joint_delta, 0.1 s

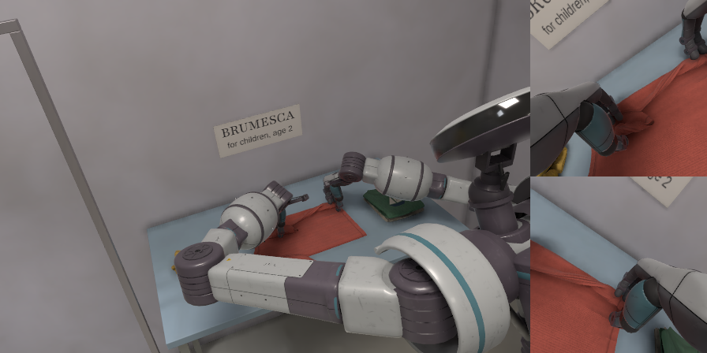R joints 80 28 -55 92 26 -82 54, 853 -91 33, 0 0 -100, 99 -11 0, 35, tips 22 30 153, 30 86 155, 6 85 155. L joints 107 44 -94 96 49 -57 59, 839 169 36, 0 1 -100, -100 10 0, 35, tips 22 -30 153, 30 -85 155, 6 -86 155. Torso joints 422. Base. Camera -309 608 1030, 80 -29 -53, -42 -90 -13

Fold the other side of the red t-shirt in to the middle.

R498501500505500497501501t500500500i500500500m500500500 L499502500505499498502501t500500500i500500500m500499499 B500500500
